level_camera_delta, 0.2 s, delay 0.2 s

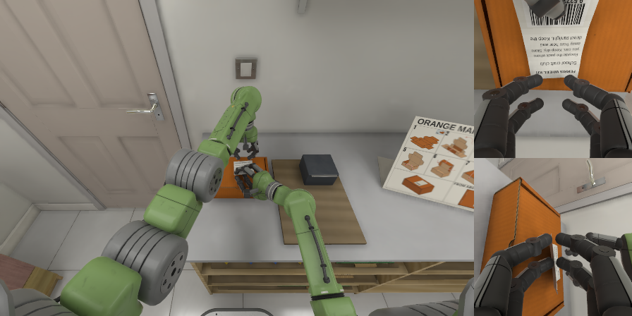R 15 586 443, -61 39 69, 0 -87 49, 3, tips 18 -8 144, 18 11 145, -18 12 145, -18 -6 144. L 27 592 554, 0 100 5, -100 0 0, 27, tips 19 21 147, 18 -21 147, -18 -21 147, -18 21 146. Base. Head 0 48. Camera 1563, 0 75 67, 100 0 0

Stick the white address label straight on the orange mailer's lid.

R500500500500500500497t500524485i500466478m500467478r500532477 L500500500500500500499i500500500m500500500r500501500 B500500500
